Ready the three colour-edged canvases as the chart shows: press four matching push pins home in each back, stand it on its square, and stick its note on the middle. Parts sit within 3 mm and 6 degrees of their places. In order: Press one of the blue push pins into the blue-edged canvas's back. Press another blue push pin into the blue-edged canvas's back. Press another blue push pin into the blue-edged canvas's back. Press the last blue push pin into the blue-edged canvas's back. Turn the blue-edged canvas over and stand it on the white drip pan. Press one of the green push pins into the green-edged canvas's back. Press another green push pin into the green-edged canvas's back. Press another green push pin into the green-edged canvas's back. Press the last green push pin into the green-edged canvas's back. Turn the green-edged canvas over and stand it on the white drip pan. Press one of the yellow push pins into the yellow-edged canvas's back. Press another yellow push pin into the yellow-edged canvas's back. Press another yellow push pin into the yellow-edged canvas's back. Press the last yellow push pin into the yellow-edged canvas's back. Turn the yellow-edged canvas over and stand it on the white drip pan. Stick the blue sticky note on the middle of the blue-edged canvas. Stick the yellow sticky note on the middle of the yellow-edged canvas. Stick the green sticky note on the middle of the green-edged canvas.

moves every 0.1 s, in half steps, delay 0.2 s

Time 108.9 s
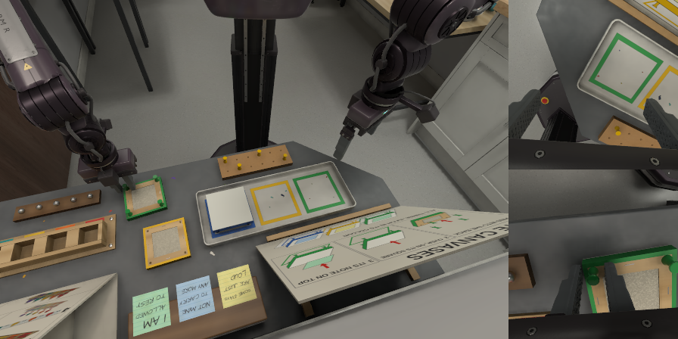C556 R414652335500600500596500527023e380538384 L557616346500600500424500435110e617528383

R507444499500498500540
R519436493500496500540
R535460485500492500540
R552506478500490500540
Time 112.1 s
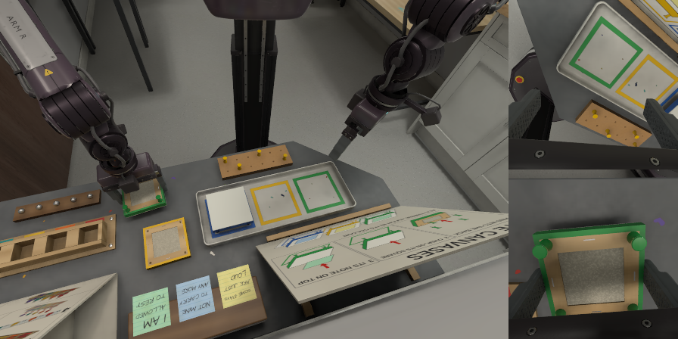C556 R428648329503600500594497535098e386539376 L550614344480598500434486426110e620527388

R556454502501508463500 L467486490505484533500
R558456502503508464500 L467484490506484531500
R560456503503508464500 L469484490507484532500
R562458504503506464500e492498512 L469484490507486532500
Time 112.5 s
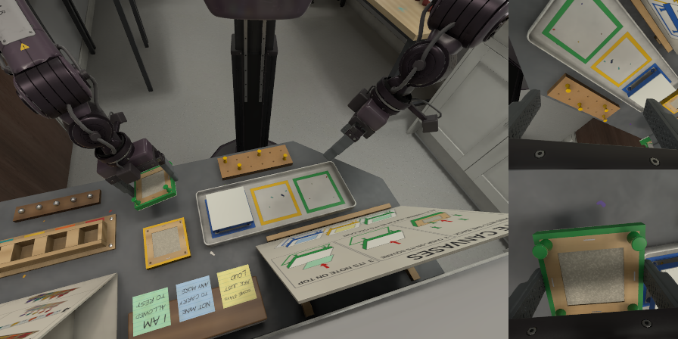C556 R440638329529596500592472529098e380537382 L543611341457590499449475418110e623530394

R562458504506506463500 L469484490507486532500
R560456503506506463500 L468484492509486533500
R559456505505506465500 L470484493511488534500
R559456505505506465500 L471482491512488532500
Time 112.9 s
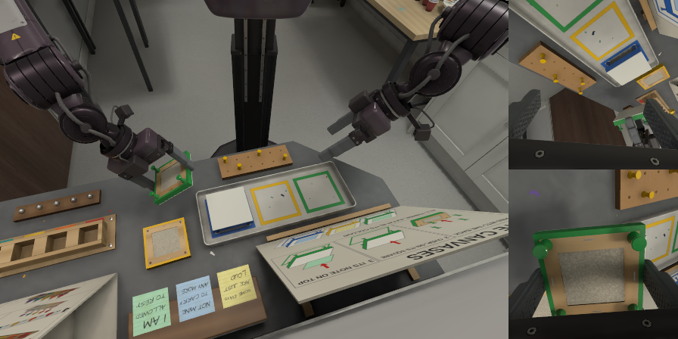C556 R454628329554584501582447523098e378537386 L536608339436577499465470411110e625533398

R560458503506506463500 L471482491512488532500
R560458503508506464500 L471482491512490532500
R560456503508506464500 L471482491512490532500
R560456503508504464500 L469482490514490533500
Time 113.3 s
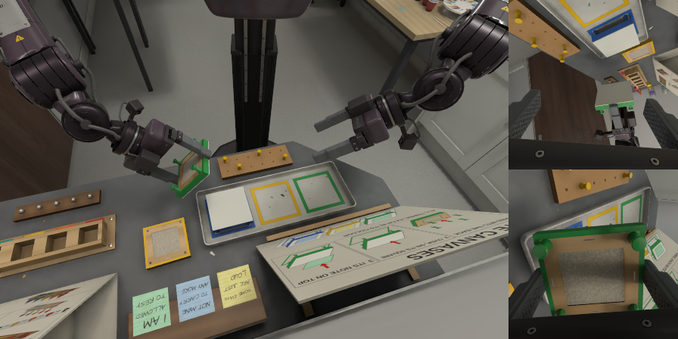C556 R467619330575566501565426517098e377540388 L529604337420560499481472406110e625536399

R559456505508504464500 L472480489514492533500
R557456504507504466500 L474480490514494533500
R557456504508504464500 L473480492514494533500
R557456504508504464500 L473482492516494532500
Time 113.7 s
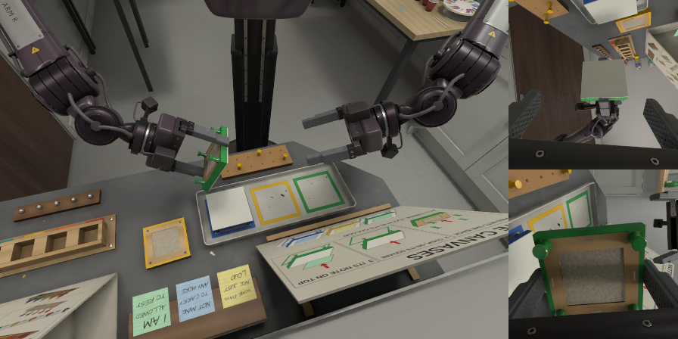C556 R480610330590544502543410510098e378544388 L523600334408538499493480402110e625540398

R557456504508504464500e515528487 L473482492516496532500
R555456505507502466500e518530484 L476482491515496531500
R548460505508500468500 L477482492514496528500
R538468504507500475500 L482484496512498523500
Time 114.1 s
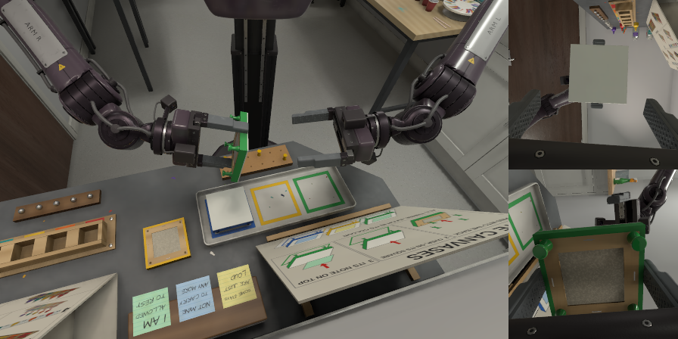C556 R493600330598518501518402504098e380550387 L517596332401515499500492400110e623547396

R525478503504502482500 L487490499508500517500
R512486503 L494494499
hold
R499498502501500498500
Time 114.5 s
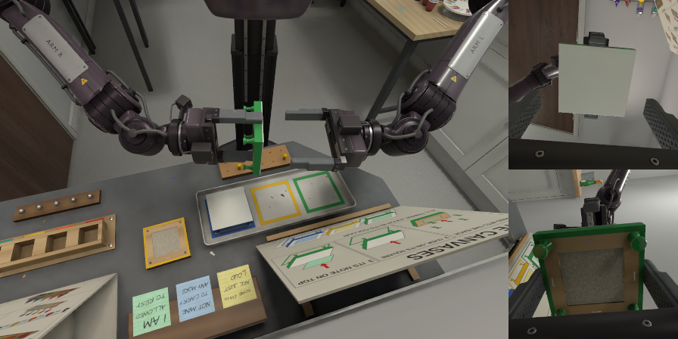C556 R501594330600501501501400500098e383557385 L514594330400500499501500400110e620553394

R499500502
hold
hold
hold
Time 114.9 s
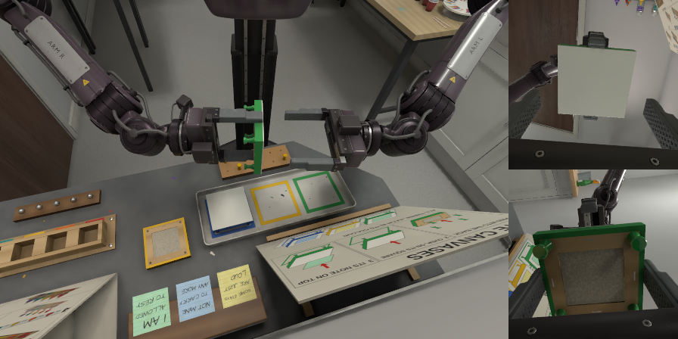C556 R501594330600500501500400500098e384557385 L513594330400500499501500400110e620553394

hold
L501498503
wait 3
L478504501
L456510500
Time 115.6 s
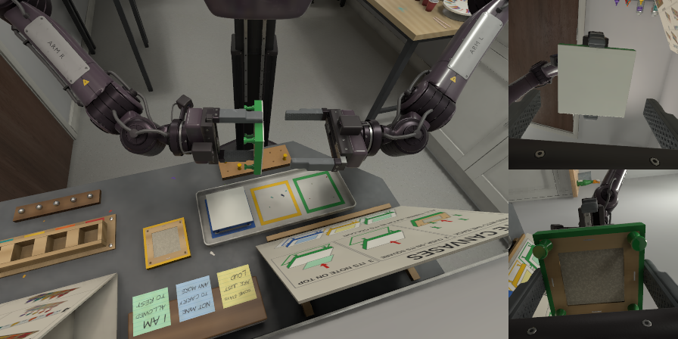C556 R501594330600500501500400500098e384557385 L514594330400500499501500400110e620553394

L447510500
L450506499e478514470
L458502501e481508474
L466498502
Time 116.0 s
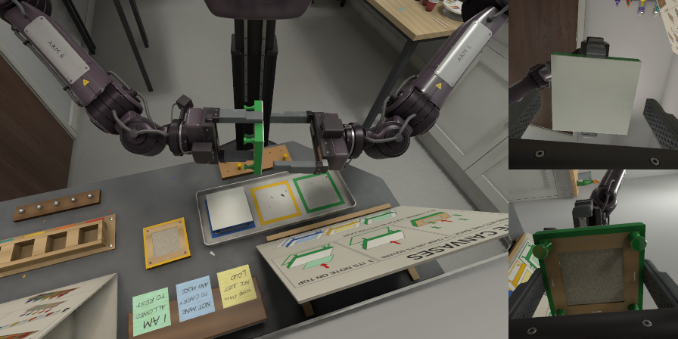C556 R501594330600500501500400500098e384557385 L505596330400500499501500400110e617556390

L481498502
hold
hold
L501498503500500500480
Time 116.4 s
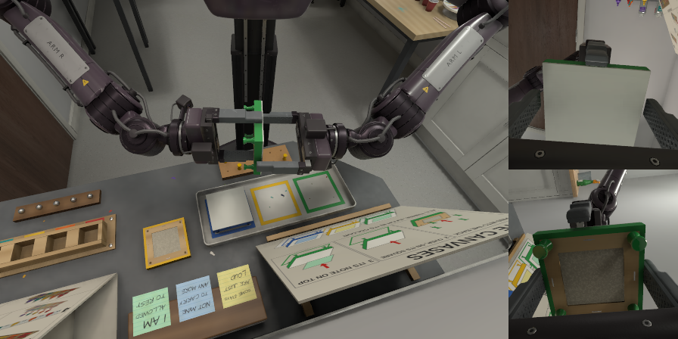C556 R501594330600500501500400500098e384557385 L499596330400500499501500400110e614557387

hold
hold
hold
hold
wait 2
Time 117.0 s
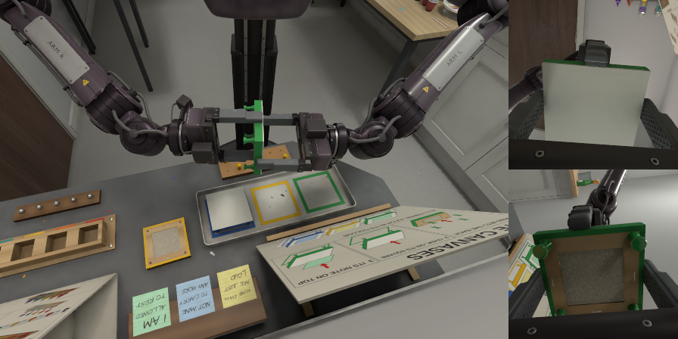C556 R501594330600500501500400500098e384557385 L499596330400500499501500400098e614557387

hold
R499498502499500502512
hold
hold
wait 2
